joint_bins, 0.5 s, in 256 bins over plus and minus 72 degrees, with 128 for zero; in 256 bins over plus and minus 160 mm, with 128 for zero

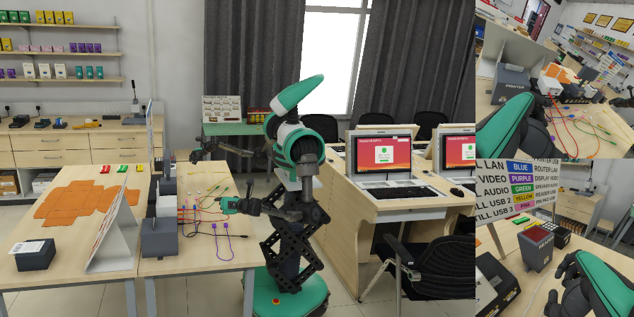R joints 11 32 1 110 2 -80 88, 537 -401 132, 49 17 -86, 32 -95 0, 10, tips 17 29 106, 18 65 108, 6 43 74, -10 40 66, -21 39 60. L joints 1 25 32 107 95 -90 13, 397 287 217, -14 -90 -41, -99 15 1, 72, tips 15 12 123, 15 -106 124, 6 -44 74, -10 -40 67, -21 -39 60. Torso joints 301. Base. Camera 612 1655 934, -17 -92 -35, -99 17 3

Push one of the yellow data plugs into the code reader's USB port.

128 128 128 128 128 128 128 26 128 128 128 128 128 128 128 128 128 128 128 128 128 128 128 128 128 128 128 128 128 128 191 128 128 128 128 128 128 128 128 128 128 128 128 128 128 128 128 128 56 128
